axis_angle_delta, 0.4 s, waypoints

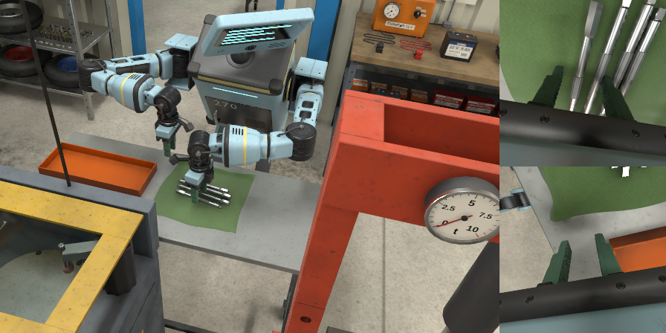R 383 -170 72, 0 0 -100, 100 0 0, 34. L 516 -11 28, 0 0 -100, -99 13 0, 52. Base. Camera 1513 352 1072, -74 -15 -65, -26 96 8

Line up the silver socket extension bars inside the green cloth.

right position: 0.1 0.0 0.0; rotation: 0.15 0.97 -0.20 0.1
left position: -0.1 0.0 -0.7; gripper: 5.2
base: 0.0 0.0 0.0
